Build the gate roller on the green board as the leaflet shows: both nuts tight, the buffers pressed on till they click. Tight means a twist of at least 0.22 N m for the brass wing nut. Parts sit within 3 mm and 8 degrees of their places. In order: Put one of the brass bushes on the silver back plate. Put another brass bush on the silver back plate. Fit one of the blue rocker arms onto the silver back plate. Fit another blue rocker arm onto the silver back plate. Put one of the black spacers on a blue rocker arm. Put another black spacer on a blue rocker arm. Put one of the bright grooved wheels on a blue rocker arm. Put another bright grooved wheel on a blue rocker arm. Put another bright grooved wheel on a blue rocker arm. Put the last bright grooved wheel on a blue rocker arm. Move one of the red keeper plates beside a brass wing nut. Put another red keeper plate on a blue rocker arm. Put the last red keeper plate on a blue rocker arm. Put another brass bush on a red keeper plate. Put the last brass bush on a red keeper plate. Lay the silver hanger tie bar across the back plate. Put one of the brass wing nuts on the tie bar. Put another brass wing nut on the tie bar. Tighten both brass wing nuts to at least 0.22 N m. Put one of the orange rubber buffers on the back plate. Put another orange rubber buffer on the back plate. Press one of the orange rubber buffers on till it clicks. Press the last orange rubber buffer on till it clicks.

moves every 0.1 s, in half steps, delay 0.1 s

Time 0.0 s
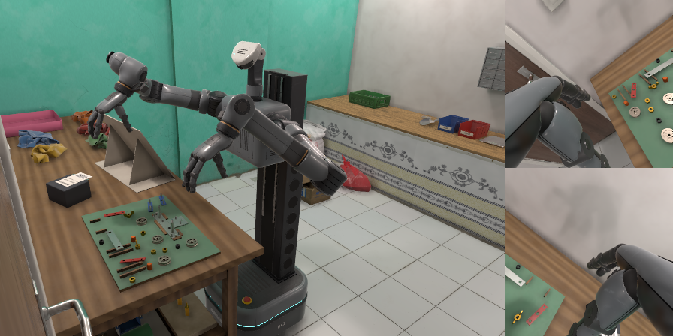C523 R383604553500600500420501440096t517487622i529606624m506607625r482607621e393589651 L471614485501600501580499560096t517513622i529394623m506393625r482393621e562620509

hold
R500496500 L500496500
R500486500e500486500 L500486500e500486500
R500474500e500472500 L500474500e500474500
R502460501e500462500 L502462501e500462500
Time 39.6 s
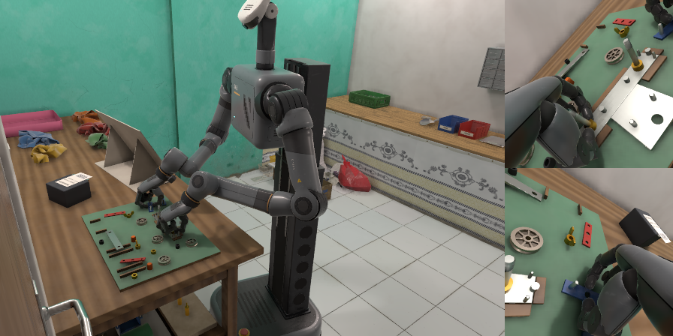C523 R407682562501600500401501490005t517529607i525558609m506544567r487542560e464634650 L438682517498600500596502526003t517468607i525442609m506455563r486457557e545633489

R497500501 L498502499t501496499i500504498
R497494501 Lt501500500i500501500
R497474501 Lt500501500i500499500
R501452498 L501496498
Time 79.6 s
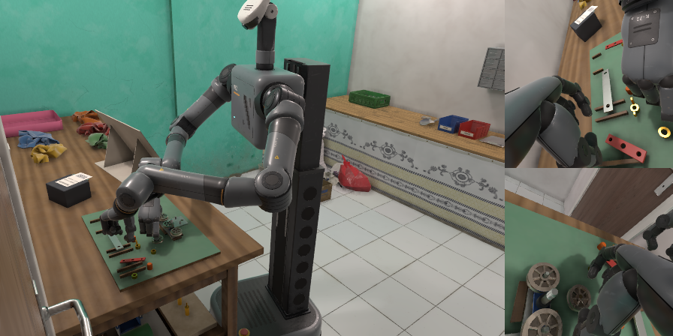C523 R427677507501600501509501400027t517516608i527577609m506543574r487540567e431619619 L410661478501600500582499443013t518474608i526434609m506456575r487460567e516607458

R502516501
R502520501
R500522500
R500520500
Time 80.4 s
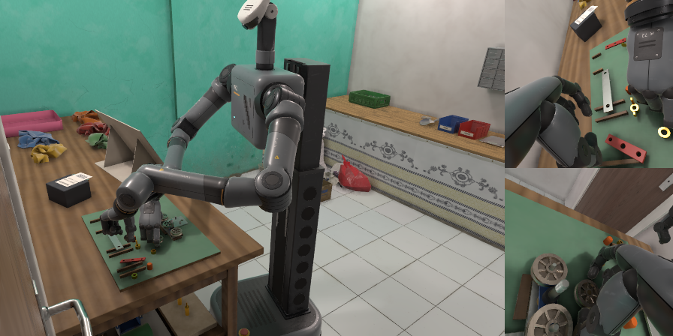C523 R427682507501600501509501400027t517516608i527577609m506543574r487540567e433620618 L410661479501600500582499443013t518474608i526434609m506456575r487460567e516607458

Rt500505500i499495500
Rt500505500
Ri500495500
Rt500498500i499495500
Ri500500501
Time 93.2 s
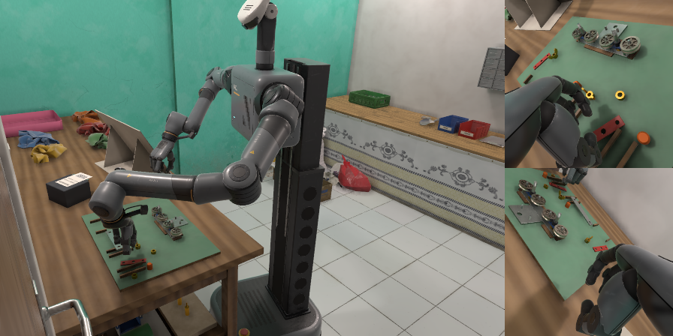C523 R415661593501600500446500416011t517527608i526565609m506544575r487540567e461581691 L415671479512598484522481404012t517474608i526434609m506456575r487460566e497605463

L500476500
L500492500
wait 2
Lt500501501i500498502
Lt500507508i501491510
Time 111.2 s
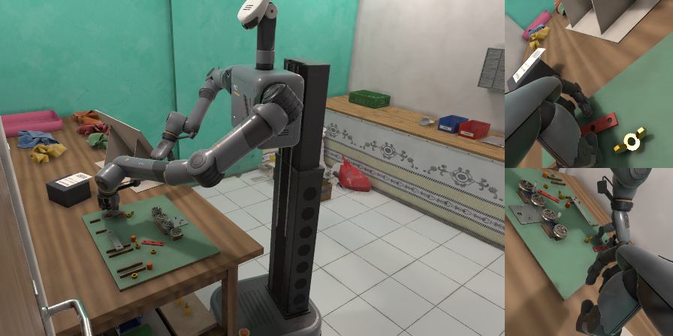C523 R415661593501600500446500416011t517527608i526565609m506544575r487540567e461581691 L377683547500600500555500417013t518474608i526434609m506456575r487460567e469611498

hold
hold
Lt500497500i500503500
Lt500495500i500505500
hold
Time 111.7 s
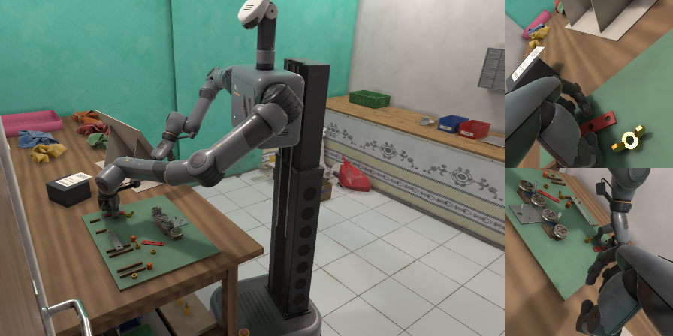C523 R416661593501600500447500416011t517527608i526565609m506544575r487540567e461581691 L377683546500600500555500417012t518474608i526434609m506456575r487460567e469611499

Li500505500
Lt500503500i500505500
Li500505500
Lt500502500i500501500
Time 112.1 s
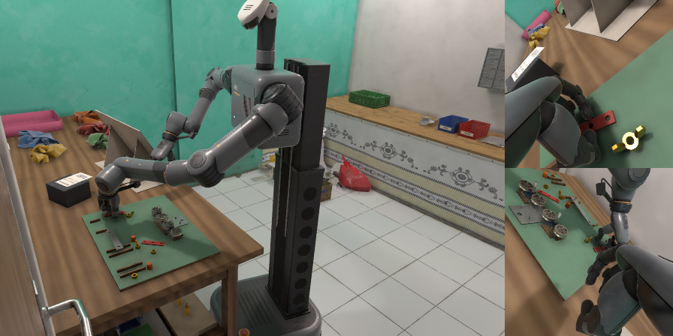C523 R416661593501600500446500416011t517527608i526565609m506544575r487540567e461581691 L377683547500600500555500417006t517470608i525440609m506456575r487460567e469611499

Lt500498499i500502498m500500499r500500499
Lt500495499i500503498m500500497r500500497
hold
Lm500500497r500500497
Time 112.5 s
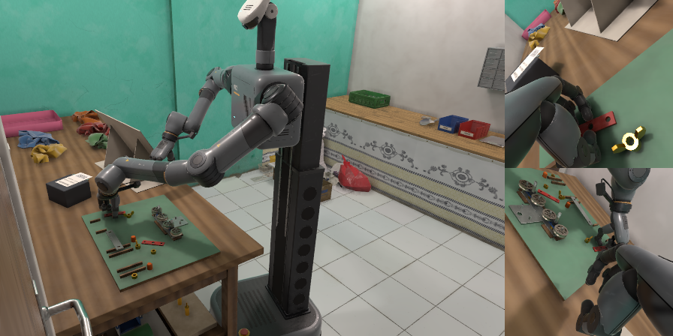C523 R416661593501600500446500416011t517527608i526565609m506544575r487540567e461581691 L377684547500600500555500417006t517471607i525442608m506456574r487460566e469611499

Lm500500497r500500497
Lm500500497r500500497
Lm500500497r500499498
L500498500
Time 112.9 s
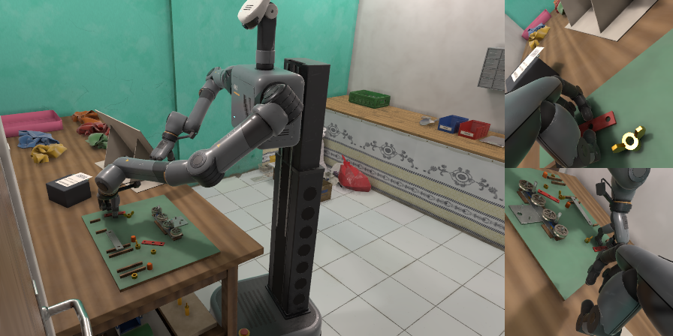C523 R416661593501600500446500416011t517527608i526565609m506544575r487540567e461581691 L377684547500600500555500417005t517470607i525441608m506456570r487460562e469611499

L501492498
L507474494500496500500t501496499i500505498m500500499r500500499
L517456490500488500500
L539458480498468499500t501495498i500506498m500500498r500499498
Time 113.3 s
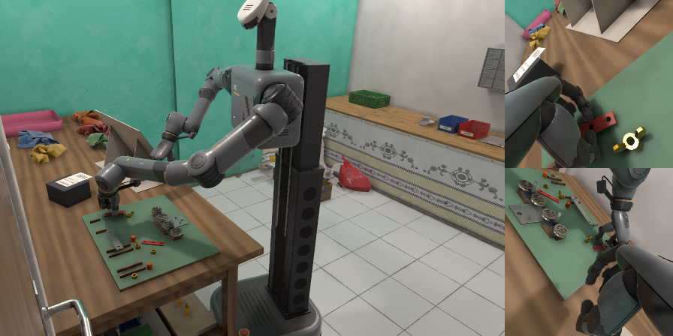C523 R415661593501600500446500416011t517527608i526565609m506544575r487540567e461581691 L378681546500600500556500417005t517470607i525442608m506456568r487459560e470611497

L558468471500448500500
L569478467500436500500t501494498m500500497r500499498
L572484464500434500500
L572488464500434500500
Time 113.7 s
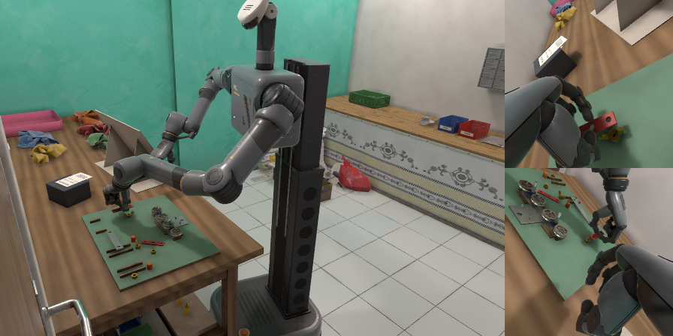C523 R416661593501600500447500415011t517527608i526565609m506544575r487540567e461580691 L389674541501600500580499440005t517470608i525442609m506456566r487458558e485618484

L572488464500434500500
L572488464500432500500
L573490462500432500500
L573490462500434500500
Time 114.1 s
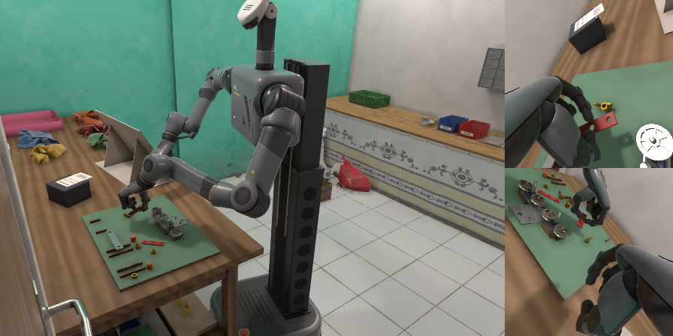C523 R415661593501600500447500416011t517527608i526565609m506544575r487540567e461580691 L404671533500600500599500485005t517470608i525442609m506456564r486457558e505628483

L573490462498434499500
L573490462499434497500
L572490464499434497500
L572492464499434497500
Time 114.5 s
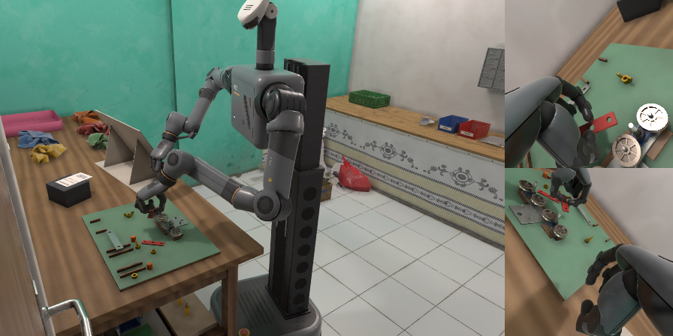C523 R416661593501600500447500416011t517527608i526565609m506544575r487540567e461580691 L420668526500600501594500533005t517470608i525442609m506456564r486457558e520635489

L572494464499436497500e544514534
L561500470498446499500e536510527
L547506477498460499500
L527508488499478497500
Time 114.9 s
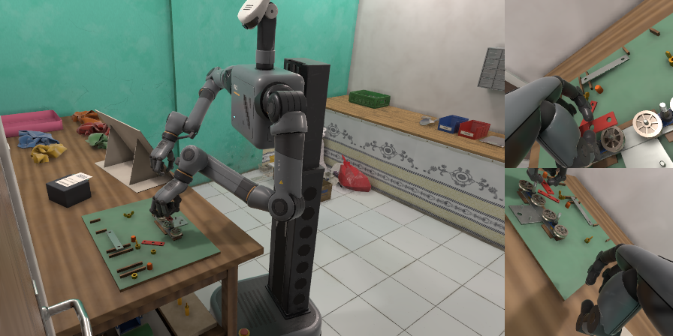C523 R416661593501600500447500416011t517527608i526565609m506544575r487540567e461581691 L435666518499600501570500571005t517470608i525442609m506456564r486457557e531638495

hold
L500502500499498497500
hold
hold
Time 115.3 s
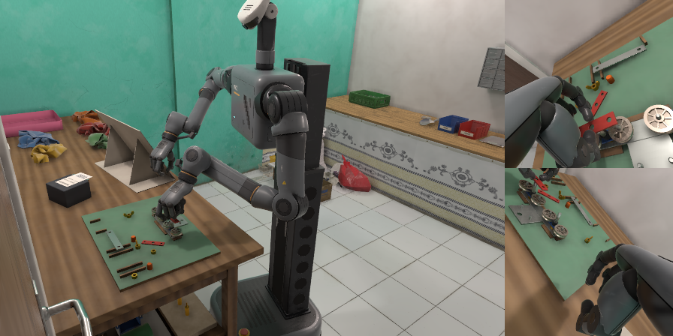C523 R415661593501600500446500416011t517527608i526565609m506544575r487540567e461581691 L438667517500600500563499578005t517470608i525442609m506456564r486457557e533638498

hold
L501502498500502500500
L501506498500504500500
L501506498
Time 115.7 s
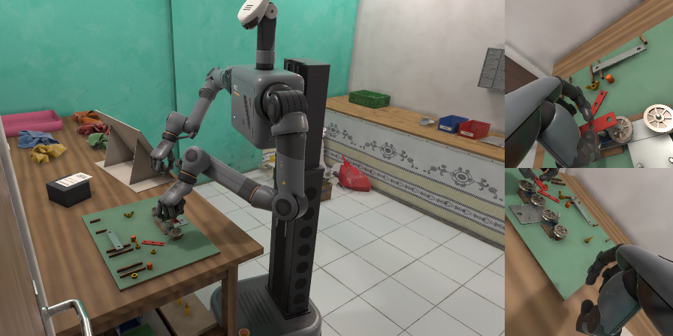C523 R416661593501600500446500416011t517527608i526565609m506544575r487540567e461581691 L438667517501600500563499577005t517470608i525442609m506456564r486457557e533638497

L500506500
L500504500
L500506500
L500506500
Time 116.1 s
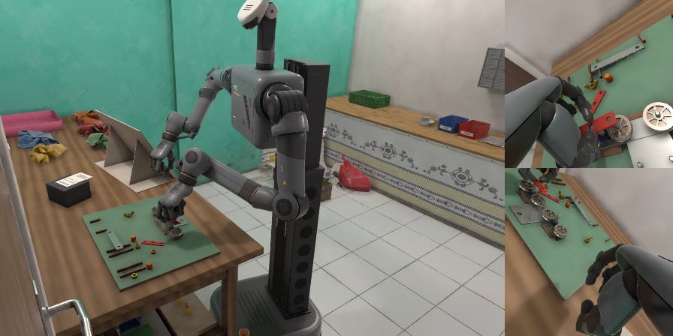C523 R416661593501600500446500416011t517527608i526565609m506544575r487540567e461581691 L438669517501600500564499577005t517470608i525442609m506456564r486457557e533638497

L500506500
L500506500
L500510500
L500512500
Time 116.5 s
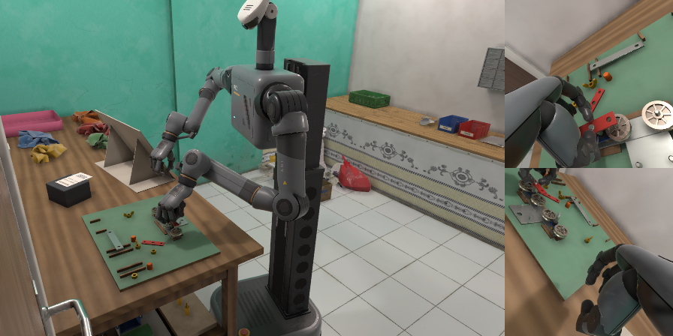C523 R416661593501600500446500416011t517527608i526565609m506544575r487540567e461581691 L438670517501600500564499577005t517470608i525442609m506456564r486457557e534638497

L500512500
L502512501
L500500500
hold
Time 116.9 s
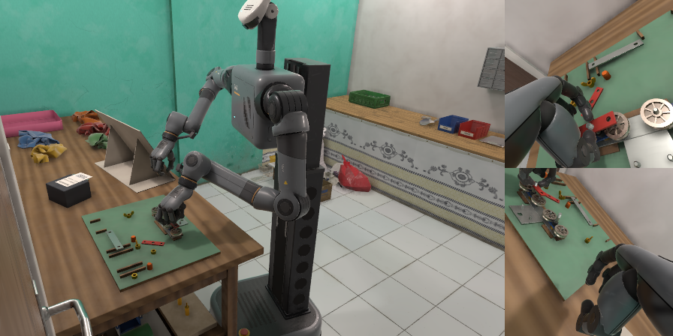C523 R416661593501600500447500416011t517527608i526565609m506544575r487540567e461581691 L438672517501600500564499577005t517470608i525442609m506456564r486457558e534638497

hold
hold
hold
hold
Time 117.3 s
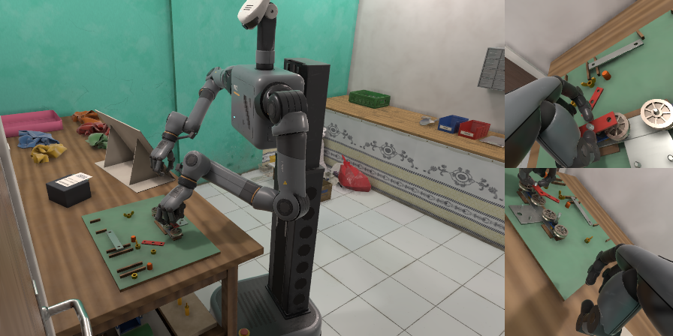C523 R415661593501600500447500416011t517527608i526565609m506544575r487540567e461581691 L438671517501600500564499577005t517470608i525443609m506456564r486457557e534638497

hold
L500498500500502500500
L501496498502504501500
L501498498502504501500
L502502501
L502504501
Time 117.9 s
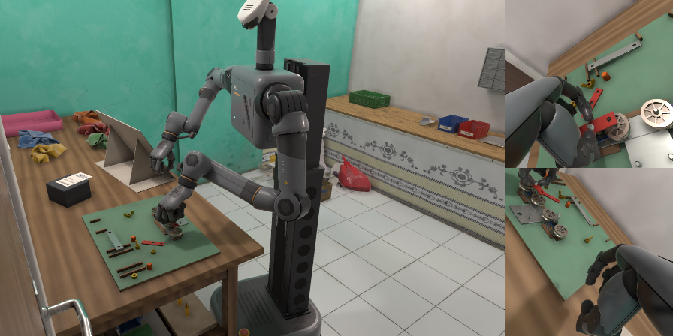C523 R416661593501600500446500416011t517527608i526565609m506544575r487540567e461581691 L438671517500600501566499575005t517470608i525443609m506456564r486457557e534638497

L500506500
L500510500
L500510500
L500508500
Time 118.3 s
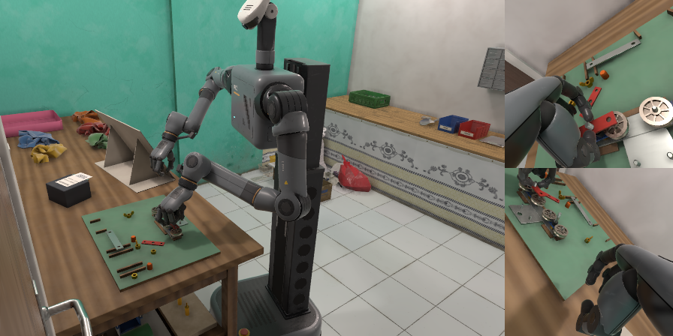C523 R415661593501600500446500416011t517527608i526565609m506544575r487540567e461581691 L438672517500600501566499575005t517470608i525443609m506456564r486457557e535638497

L500506500
L500506500
L500504500
L500504500
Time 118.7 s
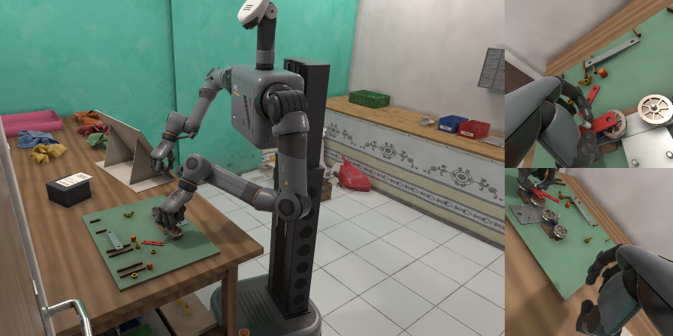C523 R416661593501600500446500416011t517527608i526565609m506544575r487540567e461581691 L438674517500600501566499575005t517470608i525443609m506456564r486457557e535638497

L500506500
hold
L501504498
hold
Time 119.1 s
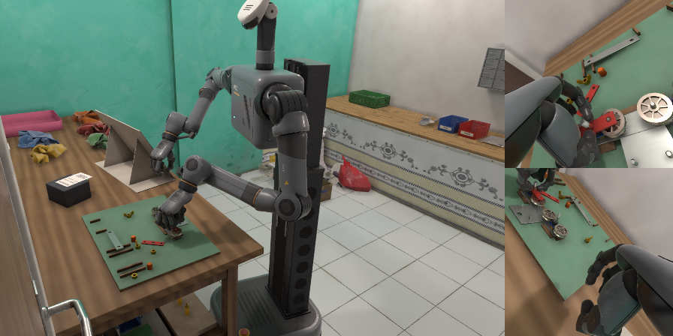C523 R416661593501600500446500416011t517527608i526565609m506544575r487540567e461581691 L438675517500600501566499575005t517470608i525443609m506456564r486457557e535638497

hold
L500500500
hold
R501500498t500499500i500501501 Lt502494498m500499499r500500499
R502502479500498500500 L500500500t501498499i500502499
R504504456500496500500i500501500 L500502500t500501500i500499500m500501500r500500501
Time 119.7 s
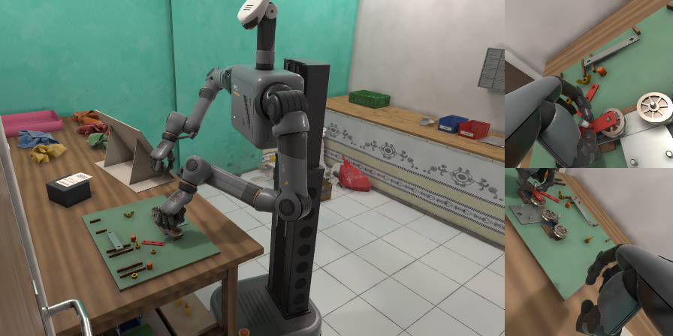C523 R416661593501600500447500415012t517527608i526566609m506544575r487540567e461581691 L438675517500600501566499575005t517471608i525443609m506455564r486457557e535638497

R505506428500496500500 Lm500501501r500500501
R506508407500494500500 L500498500t500502500i500498500
R508508392500492500500 L501480498t500503500i500497500
R510508387500490500500 L499458497t500505500i501493500m500500504r500501503
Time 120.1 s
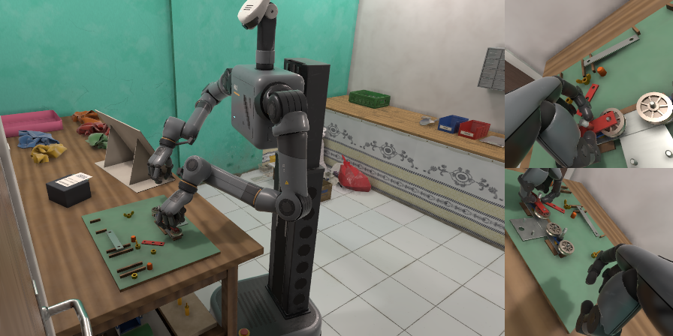C523 R417662576501600500450500413012t517526608i526566609m506544575r487540567e456597684 L438675517500600501566499575007t517472608i525441609m506456564r486457558e535638497

R509508388500490500500 L494442480500504500500t500502500m500500506r500501505
R509508388500492500500 L487434455500506500500t500499500m500501507r500501505e487490470
R509508388499492502500 L482452427500508500500m500500506r500501505
R509508388499492502500 L475478406500512500500m500500504r500501504
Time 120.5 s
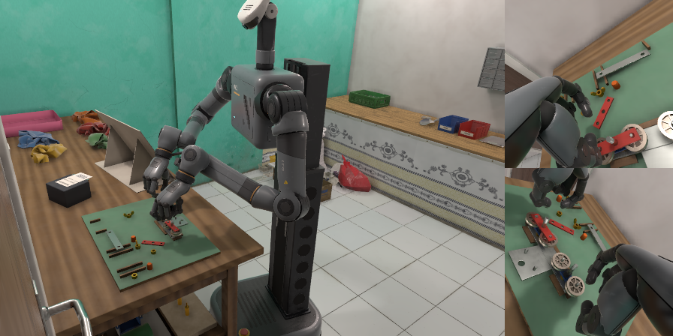C523 R419664552501600500456501410012t517526608i526566609m506544575r487540567e447615665 L436663510500600501568499573012t517474608i526435609m506457571r487459563e534637494

R509510388500492500500 L471494396498514499500
R509510388498492499500 L471498396498512499500m500500501
R508508390497492501500 L470498398499512502500r500500501e504472451
R508508390497492501500 L470498398499512502500
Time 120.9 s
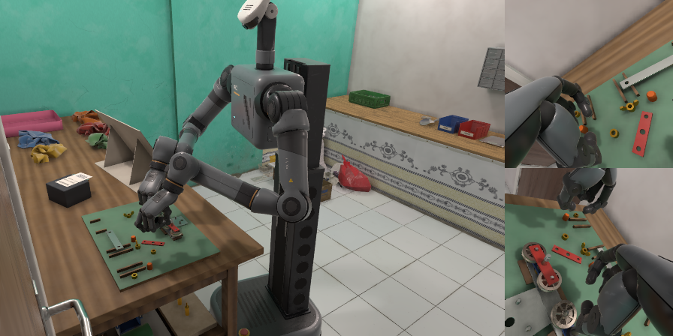C523 R422667528501600500462501407012t517526608i526566609m506544575r487540567e440623642 L431661488501600501575499567011t517473608i526434609m506457574r487460566e534633485

R509516395499492502500 L472498398499512502500
R506526400500492500500 L475498402500512500500m500499501
R505536428498494499500 L479498419500510500500
R501542463 L482498440499506502500
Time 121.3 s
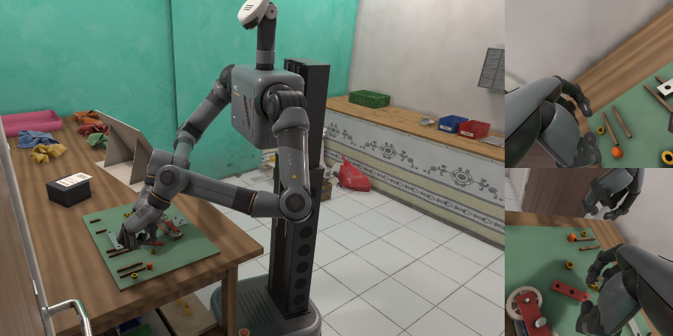C523 R424671505501600501468501405012t517526608i526566609m506544575r487540567e438625620 L425661467501600501580499560011t517473608i526434609m506456575r487460567e534627475

R500532491497498501500 L492498468
R500514500 L498496490
hold
hold
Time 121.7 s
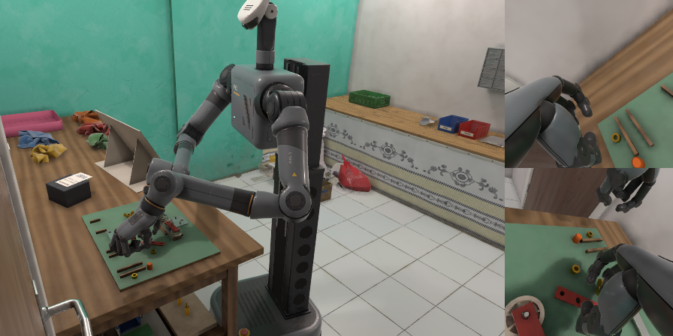C523 R424676503501600500469501405012t517526608i526566609m506544575r487540567e439625615 L424661461500600500581499558011t517473608i526434609m506456575r487460567e533624473

R497508501500502500500
R497516501
R499522502e502500501
R502524501e502500501
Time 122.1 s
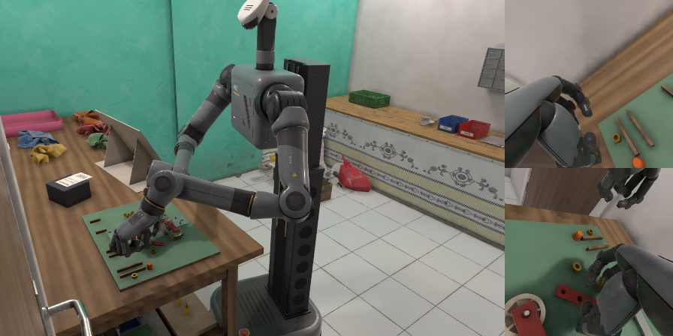C523 R424678503501600500468501405012t517526608i526566609m506544575r487540567e440626615 L424661460500600500581500558011t517473608i526434609m506456575r487460567e533624473

R500520500
R500516500
hold
hold
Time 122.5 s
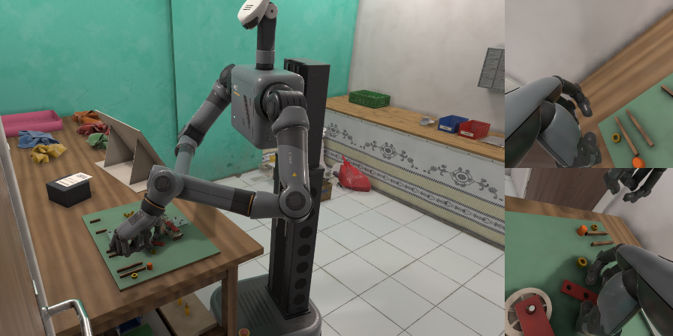C523 R424682503501600500468501405012t517526608i526566609m506544575r487540567e440626615 L424661461500600500581500558011t517473608i526434609m506456575r487460567e533624473

hold
Rt500505500i500495500 L500500500
hold
Ri500495500
Rt500497500i500495500
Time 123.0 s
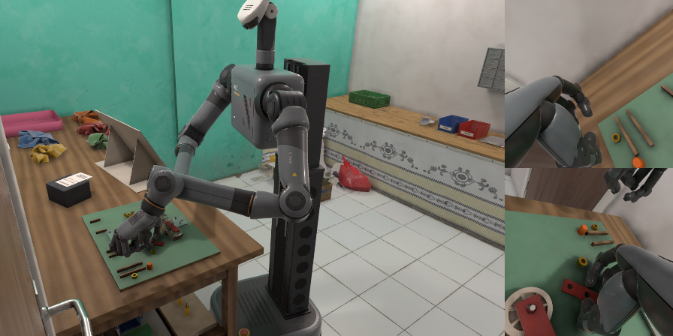C523 R424682503501600500468500405007t517530608i525562609m506544575r487540567e440626615 L424661460500600500581500558011t517473608i526434609m506456575r487460567e533624473

Ri500495500
Rt500497500i500499500
Rt500503499i500499499m500499499r500500499
Rt501506498i500497498m500500497r500500497
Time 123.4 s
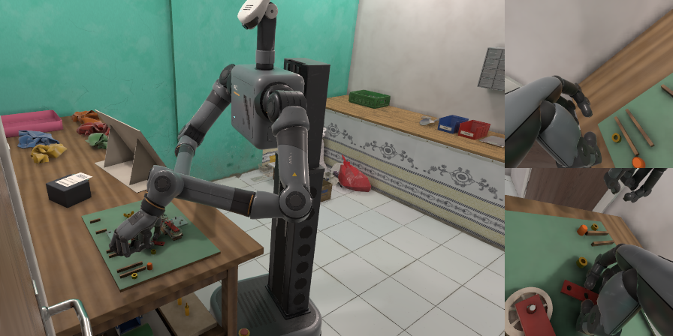C523 R424682503501600500468500405008t517527608i525558609m506544575r487540567e440626615 L424661460500600500581500558011t517473608i526434609m506456575r487460567e533624473

Rm500500497
Rm500500497r500500497
Rt501505499i500495498m500500497r500500497
Rm500500497r500500497
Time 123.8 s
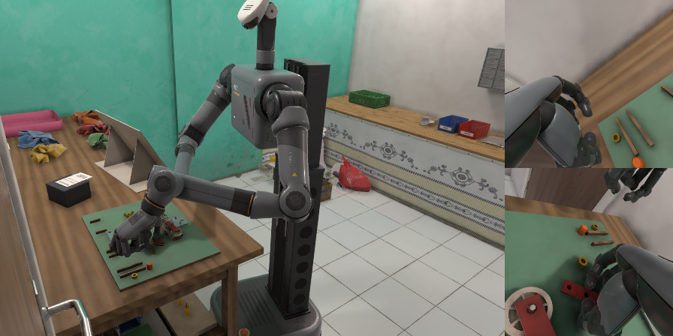C523 R424682503501600500468500405005t517530607i525558609m506544571r487540563e440626615 L424661461500600500581500558011t517473608i526434609m506456575r487460567e533624473

Rm500500497r500500497
R500502500
Rm500500497r500501497
R500500500
R500498500m500500497r500501498
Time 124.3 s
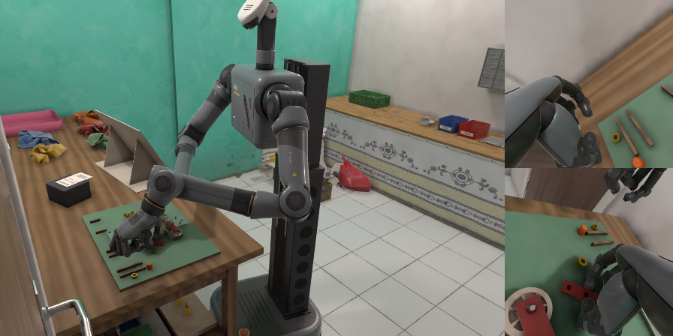C523 R424682503501600500468500405005t517530608i525558609m506544567r487540559e440626615 L424661461500600500581500558011t517473608i526434609m506456575r487460567e533624473

R499486506500504500500
R499468517498510499500
R499460532498520499500t500506498i499494497m500501498r500501499
R497464547500530500500
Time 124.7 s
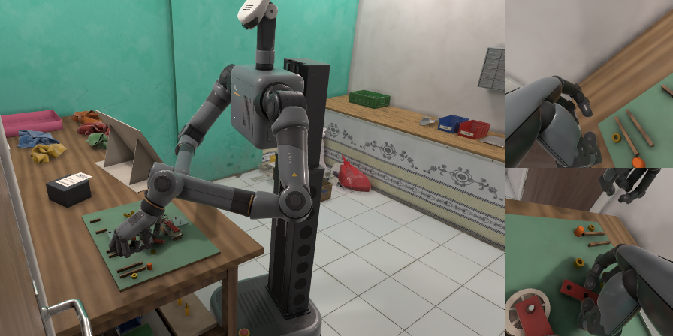C523 R424679504501600500465500406005t517530608i525558609m506544565r487541558e440627617 L423661460500600500581500558011t517473608i526434609m506456575r487460567e533624473

R496468555500536500500
R497474557500538500500
R498476560501540498500
R496476559503538499500
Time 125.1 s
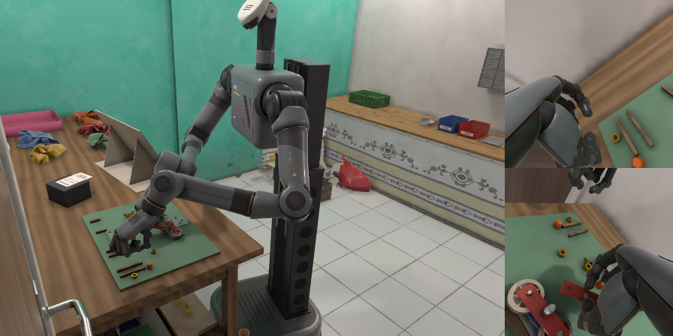C523 R423672515501600499443500418005t517529608i525557609m506545563r487542557e445630626 L424661461500600500581500558011t517473608i526434609m506456575r487460567e533624473

R495476561502538501500
R495476561500538500500e524510530
R498478560501540498500e525508528
R496478559503540499500
